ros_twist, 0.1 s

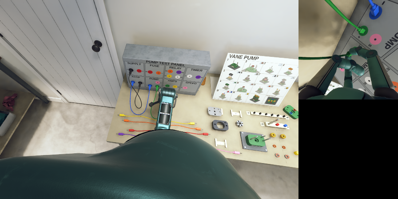R 586 70 929, 79 12 -60, 59 9 80, 20, tips 0 29 105, 10 6 149, -12 7 150. Base. Head 18 61. Camera 93 21 1688, 47 15 -87, 32 -95 0

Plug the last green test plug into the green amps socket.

twist: {linear: {x: 0.031, y: 0.003, z: 0.000}, angular: {x: 0.00, y: 0.00, z: 0.00}}
gripper: {position: 0.005}
thumb: {thumb_x: 0.000, thumb_y: 0.000, thumb_z: 0.000}
index: {index_x: 0.000, index_y: 0.000, index_z: 0.000}
middle: {middle_x: 0.000, middle_y: 0.000, middle_z: 0.000}
cmd_vel: {linear: {x: 0.000, y: 0.000}, angular: {z: 0.00}}
head: {pan: 0.00, tilt: 0.00}
